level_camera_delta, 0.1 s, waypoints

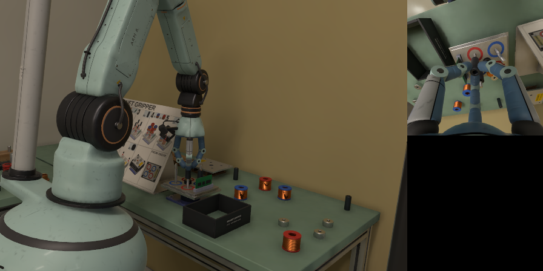R -30 344 1143, -1 100 1, -3 -1 100, 13, tips 0 -14 146, 13 7 146, -12 7 146. Base. Camera 472, 1 22 98, 100 -5 0

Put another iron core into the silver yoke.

R500523500500500499487t500510495i487493493m512493494 B500499500
